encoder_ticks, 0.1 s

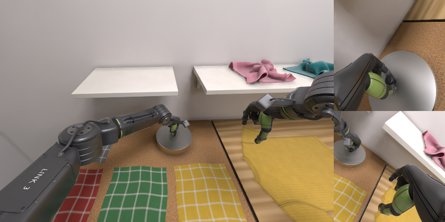R joints 72 74 -46 132 -107 91 -128, 400 -288 1104, 1 0 -100, 100 0 1, 42, tips 15 7 124, 15 86 126, 6 44 74, -10 40 66, -22 40 59. L joints 79 1 -98 51 70 -44 30, 621 -72 867, -2 0 -100, -87 50 2, 6, tips 15 -30 124, 16 -56 124, 7 -45 62, -10 -43 56, -22 -42 51. Torso joints 440. Base. Head -3 38. Camera 104 -5 1422, 79 -4 -61, -5 -100 0
2865,2894,1523,3546,834,3080,590,42,15,7,124,15,86,126,6,44,74,-10,40,66,-22,40,59,2943,2056,931,2625,2839,1552,2392,6,15,-30,124,16,-56,124,7,-45,62,-10,-43,56,-22,-42,51,440,0,0,2048,2014,2480

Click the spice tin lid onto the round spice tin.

2865,2893,1523,3542,834,3080,588,42,15,7,124,14,87,126,6,44,74,-10,40,66,-21,40,59,2929,2052,925,2616,2834,1561,2391,0,15,-41,122,17,-49,122,6,-45,62,-10,-43,56,-22,-42,51,439,0,0,2048,2014,2481
